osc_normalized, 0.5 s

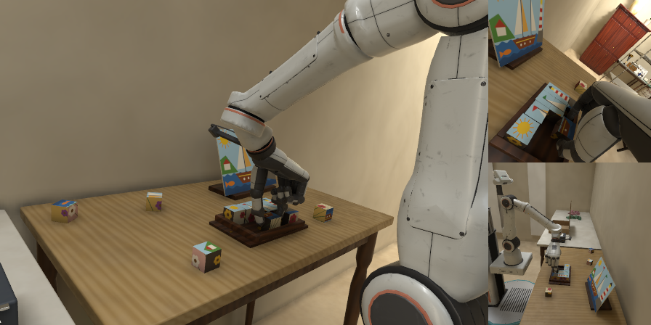R 477 -206 50, 1 -6 -100, 0 -100 6, 29, tips 21 31 176, 21 102 178, 9 61 103, -13 55 90, -31 56 83. Base. Camera -23 416 349, 69 -70 -21, -69 -71 11

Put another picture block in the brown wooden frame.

[0.002, -0.029, 0.064, -0.441, 0.000, 0.001, 0.56, 0.000, 0.000, 0.000, 0.000, 0.000, 0.000, -0.001, 0.003, 0.006, -0.002, 0.009, 0.018, 0.003, 0.000, 0.006, 0.000, 0.000, 0.000]
